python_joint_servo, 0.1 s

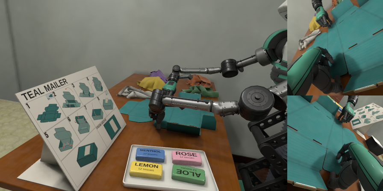R joints 59 27 -44 51 94 -73 -79, 601 -159 3, 2 16 -99, 15 97 16, 22, tips 16 20 109, 17 70 107, 6 43 74, -10 40 66, -21 39 60. L joints 59 24 -39 47 89 -76 -82, 605 161 3, 2 -16 -99, -13 98 -16, 22, tips 17 -20 108, 17 -70 108, 6 -44 74, -10 -40 66, -21 -39 60. Torso joints 235. Base. Camera 478 1004 434, 23 -92 -32, -96 -26 5
right.servo_j([1.029, 0.476, -0.768, 0.894, 1.640, -1.273, -1.373])
right.gripper.move(0.022)
right.move_thumb(0.016, 0.020, 0.109)
right.move_index(0.017, 0.070, 0.107)
right.move_middle(0.006, 0.043, 0.074)
right.move_ring(-0.010, 0.040, 0.066)
right.move_little(-0.021, 0.039, 0.060)
left.servo_j([1.031, 0.422, -0.681, 0.827, 1.561, -1.331, -1.423])
left.gripper.move(0.022)
left.move_thumb(0.017, -0.020, 0.108)
left.move_index(0.017, -0.070, 0.108)
left.move_middle(0.006, -0.044, 0.074)
left.move_ring(-0.010, -0.040, 0.066)
left.move_little(-0.021, -0.039, 0.060)
torso.move(0.235)
base.move(0.000, 0.000, 0.000)

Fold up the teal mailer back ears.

right.servo_j([1.037, 0.490, -0.780, 0.942, 1.655, -1.271, -1.333])
right.gripper.move(0.009)
right.move_thumb(0.017, 0.025, 0.107)
right.move_index(0.017, 0.070, 0.108)
right.move_middle(0.006, 0.044, 0.074)
right.move_little(-0.021, 0.039, 0.059)
left.servo_j([1.027, 0.435, -0.676, 0.886, 1.563, -1.337, -1.376])
left.gripper.move(0.008)
left.move_thumb(0.017, -0.023, 0.107)
left.move_index(0.016, -0.070, 0.108)
left.move_middle(0.006, -0.043, 0.074)
